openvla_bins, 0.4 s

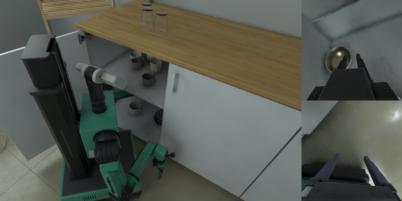R 44 444 1244, -6 71 70, 21 69 -69, 80. L -96 -98 1751, 34 9 94, 72 61 -32, 28. Camera 1326, 4 -73 -68

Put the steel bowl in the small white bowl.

128 128 128 128 128 128 255 126 120 138 129 132 124 89
